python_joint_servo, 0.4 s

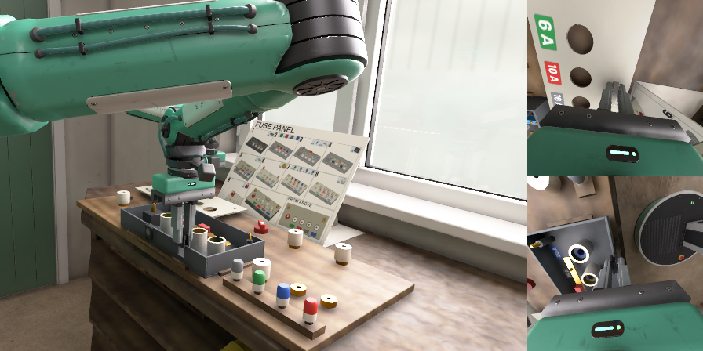R joints 107 40 -118 124 -89 69 -9, 455 -160 858, 0 0 -100, -100 1 0, 12. L joints 91 22 -104 62 -83 78 -51, 745 164 829, -1 0 -100, 100 0 -1, 12. Torso joints 557. Base. Camera 40 -778 1145, 69 69 -21, 71 -70 8
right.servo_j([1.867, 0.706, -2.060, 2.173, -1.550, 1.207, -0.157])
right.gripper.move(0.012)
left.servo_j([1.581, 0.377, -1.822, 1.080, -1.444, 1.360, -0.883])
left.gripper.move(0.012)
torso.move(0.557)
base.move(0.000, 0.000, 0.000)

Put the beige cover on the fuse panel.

right.servo_j([1.855, 0.705, -2.066, 2.171, -1.565, 1.200, -0.153])
right.gripper.move(0.000)
left.gripper.move(0.000)
